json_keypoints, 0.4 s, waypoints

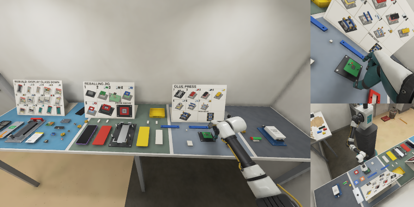R 494 -478 58, 0 -3 -100, 98 -20 1, 52, tips 15 1 124, 15 93 125, 6 44 74, -10 41 66, -21 39 60. Base. Camera 91 -20 657, 79 -14 -60, -17 -99 0
{"arm": {"points": [494.0, -474.9, 177.5, 458.9, -471.1, 57.3, 529.3, -485.4, 57.8], "thumb": [15.1, 1.3, 124.5], "index": [14.8, 92.8, 125.4], "middle": [6.4, 43.6, 74.0], "ring": [-9.9, 40.5, 66.1], "little": [-21.5, 38.8, 59.5]}, "base": [0.0, 0.0, 0.000]}

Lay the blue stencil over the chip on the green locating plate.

{"arm": {"points": [528.4, -584.6, 179.9, 490.0, -624.7, 69.2, 549.8, -637.3, 69.9], "thumb": [14.3, 7.7, 124.3], "index": [14.9, 85.1, 125.4], "middle": [6.4, 43.6, 74.8], "ring": [-10.0, 40.4, 65.6], "little": [-21.2, 38.7, 59.5]}, "base": [-0.1, 0.0, 0.000]}
